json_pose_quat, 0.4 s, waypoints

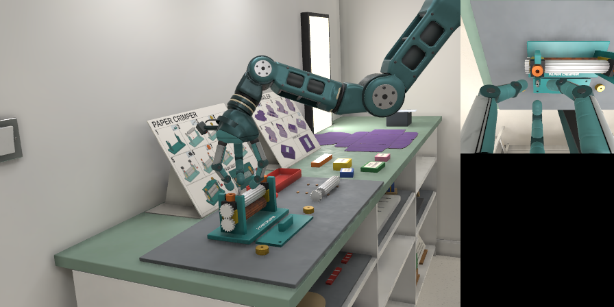R 600 41 1006, 0 0 -100, -83 -55 0, 39, tips 0 -28 153, 24 14 152, -24 14 152. Base. Camera 560 1089 1277, 6 -98 -19, -100 -4 -7
{"arm": {"position": [0.600, 0.041, 1.006], "rotation": [0.000, 0.881, -0.474, -0.002], "gripper": 0.039, "thumb": [0.000, -0.028, 0.153], "index": [0.024, 0.014, 0.152], "middle": [-0.024, 0.014, 0.152]}, "base": [0.000, 0.000, 0.000]}

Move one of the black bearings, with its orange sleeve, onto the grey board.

{"arm": {"position": [0.600, 0.040, 0.966], "rotation": [0.000, 0.880, -0.476, -0.001]}}
